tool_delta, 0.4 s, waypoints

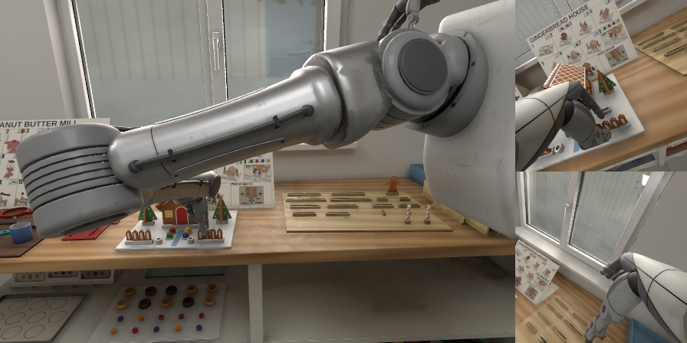R 386 -114 922, -30 94 13, -20 -19 96, 104, tips 9 -10 133, 25 112 135, 7 113 135, -11 113 131. L -154 376 760, 15 99 6, 12 4 -99, 14, tips 15 -30 134, 17 -71 136, 7 -48 72, -12 -46 65. Base. Camera 1281, -1 27 96, 100 2 0

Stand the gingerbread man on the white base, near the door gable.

R499500500 L548482475500501500502t499501500i500499500m500501506r501502506 B500500500
